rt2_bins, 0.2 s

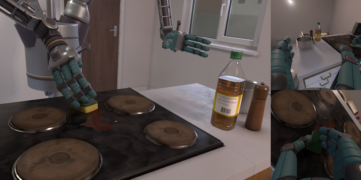R 765 -59 40, 67 25 -70, 66 -63 40, 30, tips 0 -31 232, 37 26 235, 0 27 235, -37 33 236. L 624 567 201, 93 -36 -7, -36 -93 3, 202, tips 0 120 232, 37 -117 234, 0 -117 234, -37 -117 234. Camera 1601 -364 371, -80 51 -31, 52 85 6

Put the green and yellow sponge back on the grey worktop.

0 127 129 128 128 128 128 220 128 128 128 128 128 128 128 128 128 128 128 128 128 128 128 128 128 128 0 128 128 128 128 128 128 128 128 128 128 128 128
